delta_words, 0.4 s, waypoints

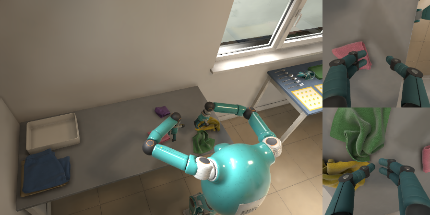R 399 1444 1057, -13 99 -4, -97 -14 -22, 7, tips 0 -11 143, 12 13 145, -12 13 145. L 177 1434 943, -1 100 -1, 23 0 -97, 44, tips 0 31 146, 12 -30 146, -12 -30 147. Base. Camera 1567, 5 76 65, 100 -7 0

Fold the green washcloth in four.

R right 78 down 2 away 2 tipnear 2 cw 13 tipright 4 open 8t500494502i500503501m500502501 L right 66 down 20 near 12 tipaway 0 open 1t500500499i500500500m500500500
